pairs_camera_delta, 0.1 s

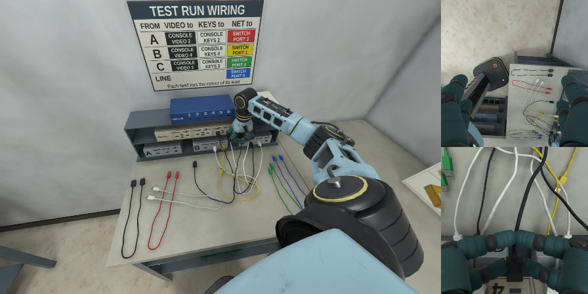R 92 -26 754, -1 68 73, -99 12 -12, 0, tips 19 -5 108, 19 6 108, -19 15 107, -19 -15 107. L -494 -19 121, 0 71 71, -22 -69 69, 112, tips 19 66 131, 19 -66 131, -19 -66 131, -19 66 131. Base. Head -38 45. Camera 647, 0 -71 -71

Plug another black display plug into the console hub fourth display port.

R: position x=-2 y=-6 z=+4 thumb thumb_x=+0 thumb_y=+11 thumb_z=-10 index index_x=+0 index_y=-17 index_z=-16 middle middle_x=+0 middle_y=-16 middle_z=-13 ring ring_x=+0 ring_y=+16 ring_z=-13 | L: position x=+0 y=+0 z=+0 | base forward=+0 left=+0 turn_left=+0.0
